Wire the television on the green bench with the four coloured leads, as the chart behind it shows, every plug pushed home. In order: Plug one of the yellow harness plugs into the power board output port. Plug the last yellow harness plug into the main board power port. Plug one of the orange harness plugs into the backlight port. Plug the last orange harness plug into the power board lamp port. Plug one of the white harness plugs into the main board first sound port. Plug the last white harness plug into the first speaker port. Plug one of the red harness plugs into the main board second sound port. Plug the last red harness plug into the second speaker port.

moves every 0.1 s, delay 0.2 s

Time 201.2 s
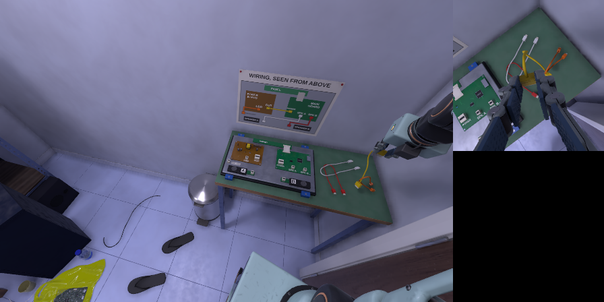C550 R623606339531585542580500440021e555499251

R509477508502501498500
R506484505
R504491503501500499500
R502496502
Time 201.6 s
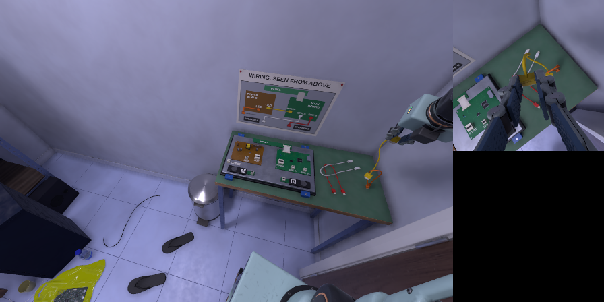C550 R627595343534583544579500439021e554499250

hold
R500500500
R500500500
hold
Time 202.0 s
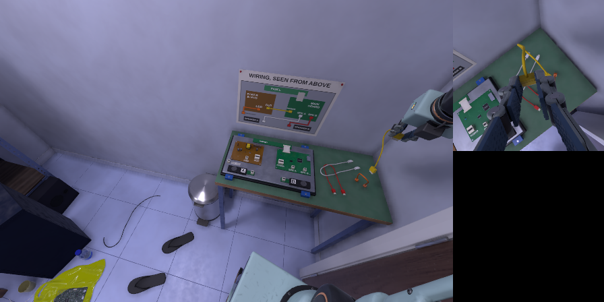C550 R628593344534583544579500439021e554499249

hold
hold
hold
hold
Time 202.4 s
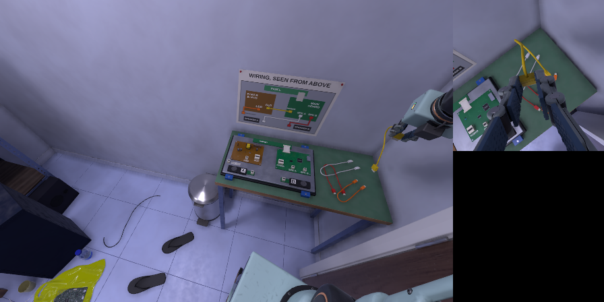C550 R628593344534583544579500439021e554499249

hold
hold
hold
R497501501
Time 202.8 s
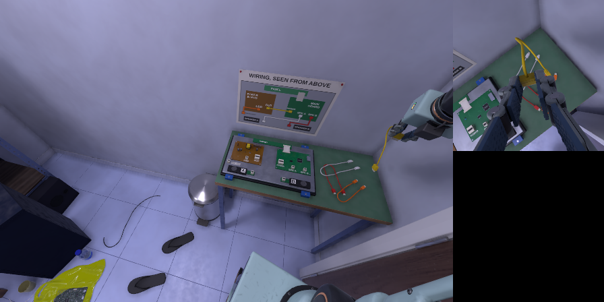C550 R628593344534583544579500439021e554499249

R493502503501498500500
R486503506501496500500
R480505508501496501500
R472507511502494500500
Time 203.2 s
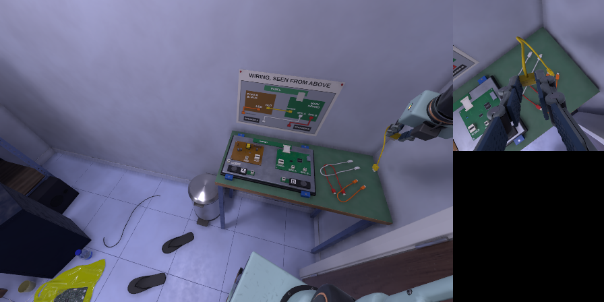C550 R626594344533583545580500441021e553499249

R466509513502492500500
R458510516503491500500
R452512519504489500500
R448513520504488500500
